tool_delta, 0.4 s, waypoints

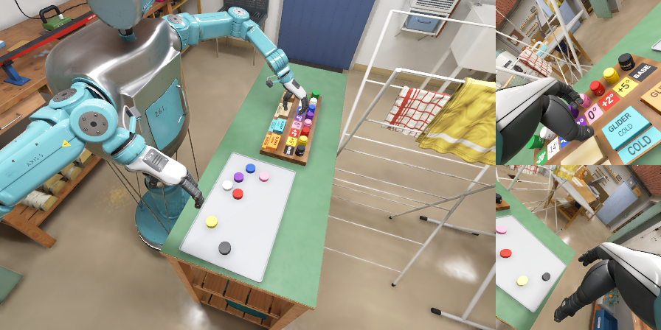R -143 490 307, 0 100 0, 95 0 -32, 96, tips 15 -12 123, 21 106 124, 4 106 125. L 231 692 875, 0 100 -1, -94 1 34, 49, tips 15 -15 124, 24 -79 125, 6 -78 126. Base. Camera 797, 3 78 63, 100 -4 0

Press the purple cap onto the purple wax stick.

R500500500500500500500 L649547501499501516501t500500500i500500500m500500500
